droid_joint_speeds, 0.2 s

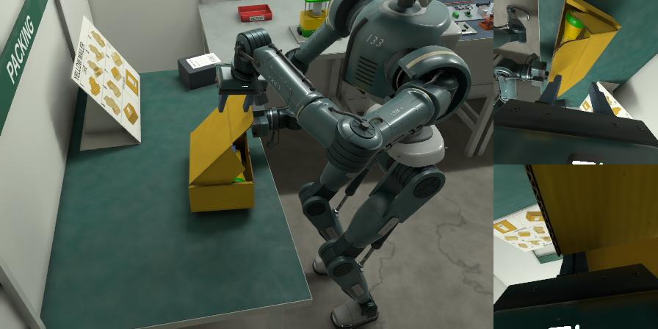R joints 28 29 -77 113 -56 -81 93, 471 -87 919, 100 -8 -1, 8 99 7, 2. L joints 97 38 -78 103 97 -83 -21, 472 80 1094, 17 -31 -93, 98 6 16, 53. Torso joints 402. Base. Camera 607 987 1737, -13 -73 -67, -98 19 -1

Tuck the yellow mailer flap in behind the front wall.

[0.00, 0.00, 0.00, 0.00, 0.00, 0.00, -0.01, 0.99, 0.03, -0.46, -0.19, 0.05, -0.30, -0.10, 0.21, 0.52, 0.000, 0.000, 0.000, 0.00]
